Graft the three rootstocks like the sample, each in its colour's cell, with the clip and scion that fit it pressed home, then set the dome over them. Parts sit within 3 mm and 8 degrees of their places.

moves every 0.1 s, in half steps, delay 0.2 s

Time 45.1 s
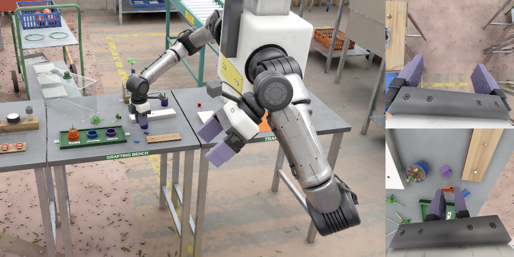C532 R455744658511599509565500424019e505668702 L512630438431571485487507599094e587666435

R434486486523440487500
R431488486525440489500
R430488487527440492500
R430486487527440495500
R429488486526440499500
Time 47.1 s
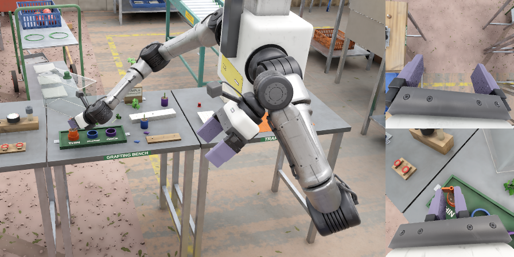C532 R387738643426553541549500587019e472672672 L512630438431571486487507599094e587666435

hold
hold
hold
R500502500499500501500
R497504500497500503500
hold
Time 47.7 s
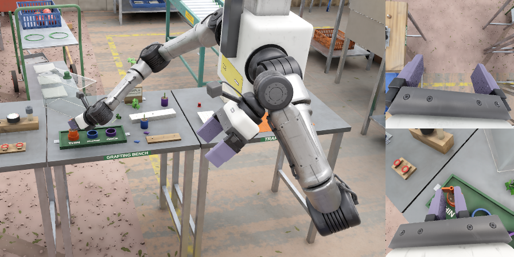C532 R387739643426553541549501587019e472672672 L512630438431571486487507599094e587666435

R500504500
hold
R500504500
R500504500
R500504500
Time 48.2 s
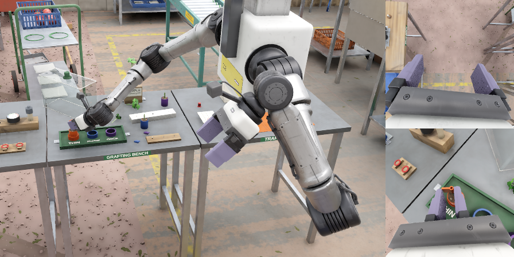C532 R387740643425553541549502587019e472672671 L512630438431571486487507599094e587666435

R500504500
R500506500
R500506500
R500508500
R500506500
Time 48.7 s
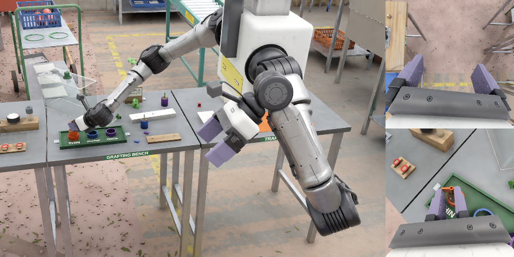C532 R387741643426553541549502587019e472673671 L512630438431571486487507599094e587666435

R501504499
R500504500
R500506500
hold
hold
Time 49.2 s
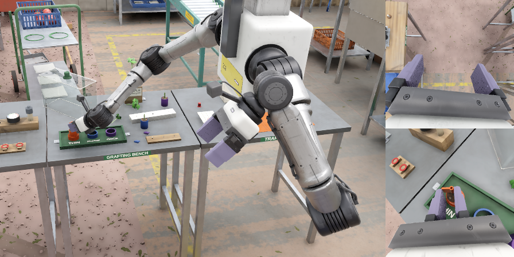C532 R387743643425553541549502587019e472674670 L512630438431571486487507599094e587666435

R500500500500500500500
hold
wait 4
R501500499500500500511
hold
hold
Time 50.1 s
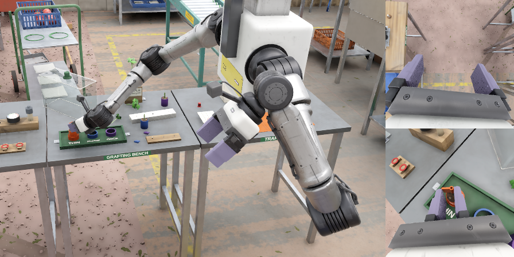C532 R387743643425553541549502587019e472674670 L512630438431571486487507599094e587666435

hold
hold
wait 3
R519492494499502499500
R536484489499506499500
R541482504498516494500
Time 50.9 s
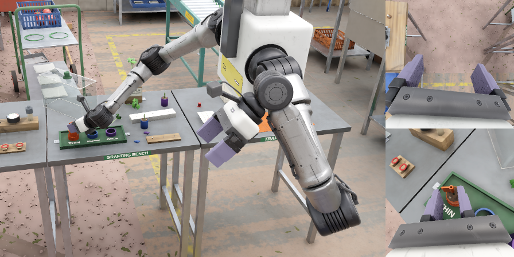C532 R387742642426553541549502587030e472674671 L512630438431571486487507599094e587666435

R535482522494526490500
R530482537492536488500
R532488549490544485500
R539494559485550484500
R543496564484556485500
